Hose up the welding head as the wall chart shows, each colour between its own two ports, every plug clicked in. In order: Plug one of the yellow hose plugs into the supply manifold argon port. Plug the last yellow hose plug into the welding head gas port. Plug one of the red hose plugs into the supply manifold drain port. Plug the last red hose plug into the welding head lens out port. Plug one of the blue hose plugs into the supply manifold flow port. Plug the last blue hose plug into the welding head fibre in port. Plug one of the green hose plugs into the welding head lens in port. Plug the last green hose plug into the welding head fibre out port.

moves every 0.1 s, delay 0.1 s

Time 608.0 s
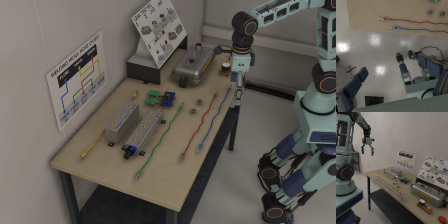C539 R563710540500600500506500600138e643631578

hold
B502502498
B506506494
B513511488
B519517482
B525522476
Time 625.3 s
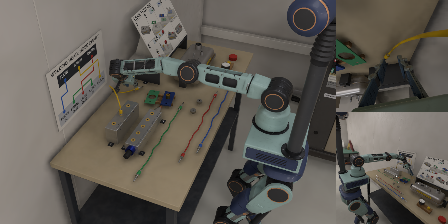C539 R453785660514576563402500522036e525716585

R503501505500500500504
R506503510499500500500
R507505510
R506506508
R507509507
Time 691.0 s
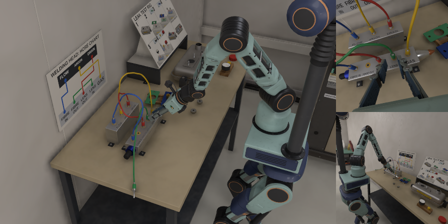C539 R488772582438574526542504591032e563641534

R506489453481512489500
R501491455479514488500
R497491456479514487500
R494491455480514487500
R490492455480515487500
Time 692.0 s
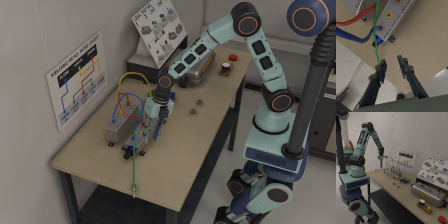C539 R481765534482597484588523542036e559642546

R476516463482516486500
R476520464482516486500
R476524464483516485500
R479528467486513488500
R485532474491508493500
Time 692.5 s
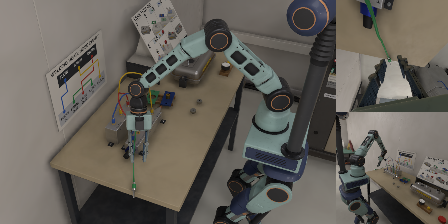C539 R469775513500590457599504509036e537661548

R493527483496504497500
R497514492
R499503498499501501500
hold
hold
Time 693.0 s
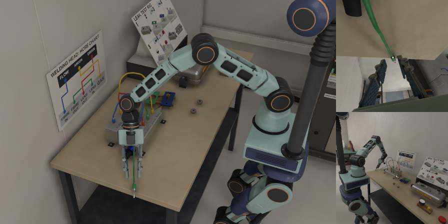C539 R466784507502588452600500504036e533667548

hold
hold
R500501500
hold
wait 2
R502504492
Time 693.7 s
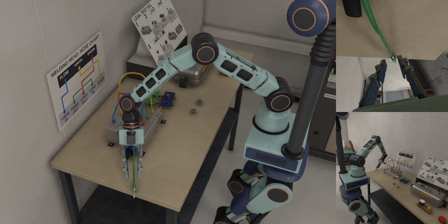C539 R466784507502588452600500503036e533667548

R504509484499500500500
R504514482
R501515487
R500513492
R500509496
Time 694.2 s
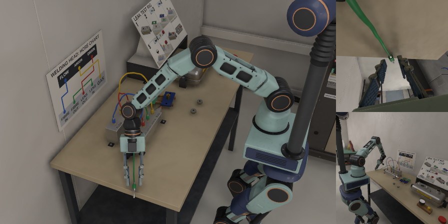C539 R467790500502587451600500504036e530671545

hold
R500501499
hold
R500500500500500500464
hold
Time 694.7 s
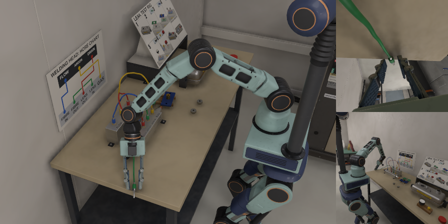C539 R467792499502587451600500503036e530671545

hold
R500501500
hold
hold
hold
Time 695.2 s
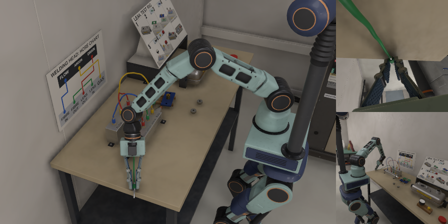C539 R467792500502587451600500503014e530672545

hold
R501484505
R504469512502498502500
R510466522507494506500
R515474529512490510500
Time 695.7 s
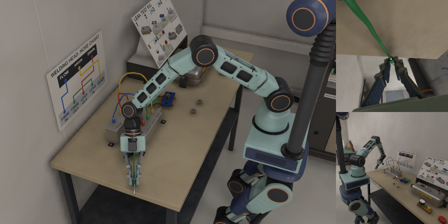C539 R468784503500588453600503506014e536663546

R516480531515487512500
R516485531517486512500
R516489530517485512500
R516490530517485512500
R515491531517485512500
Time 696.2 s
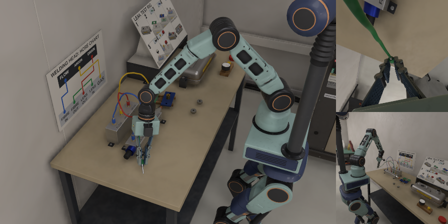C539 R477775520487597478592520533014e553646542

R514492531518485512500
R513493533518486511500
R512493534518486511500
R508493535518485511500
R504493535518486511500
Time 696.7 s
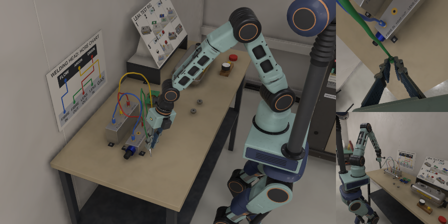C539 R484770538467594503573523564014e567638537

R498493534518486511500
R492492533518486511500
R487492532519487511500
R482493531519488511500
R475494530518489510500
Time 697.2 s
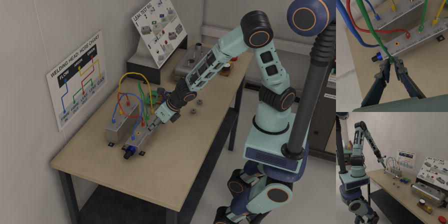C539 R481766556446581521549511586014e570641520

R473498529515491509500
R480506520509495506500
R489513511504498503500
R496510504
hold
